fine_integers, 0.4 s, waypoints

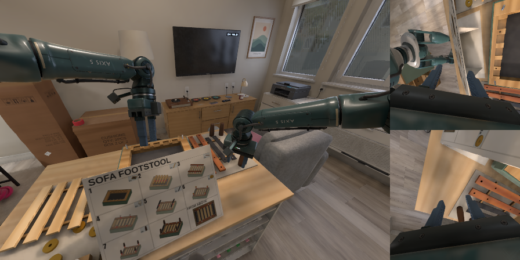R 519 -169 185, 13 -7 -99, 50 86 1, 50. L 451 148 345, -41 -8 -91, 91 -6 -41, 60. Base. Camera 119 1 582, 86 1 -52, 1 -100 0
51920,-16912,18459,7809,28963,-449,5042,45109,14814,34510,-20622,-19797,5245,5982,0,0,0

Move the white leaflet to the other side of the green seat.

51931,-16907,18460,7807,28966,-449,5042,47094,14298,30865,-15797,-22970,6205,5982,0,-14,3
